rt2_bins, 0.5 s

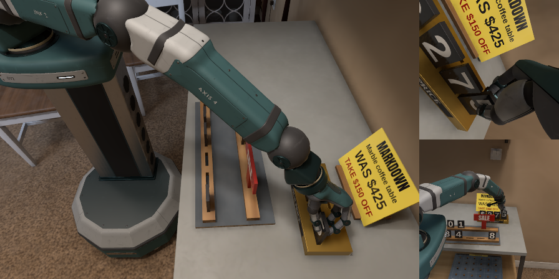R 434 684 75, 39 -4 -92, -2 100 -6, 4, tips 15 36 124, 21 55 125, 4 55 125. Base. Camera 667 454 663, -64 -3 -77, 0 100 -4

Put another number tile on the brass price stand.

0 129 127 121 129 127 126 255 128 128 128 128 128 128 128 128 128 128 128 128
